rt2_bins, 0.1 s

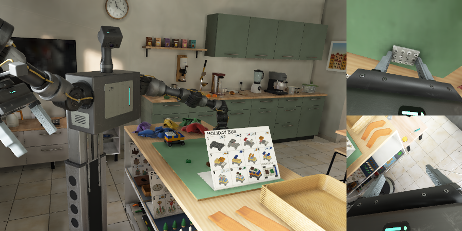R 456 -672 490, 49 27 -83, 40 -91 -6, 110. L 458 779 26, 10 15 -98, -84 54 0, 63. Base. Camera 975 -1013 702, -45 85 -26, 88 48 5

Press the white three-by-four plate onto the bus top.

0 128 128 128 128 128 128 0 125 126 138 128 128 127 132 128 128 128
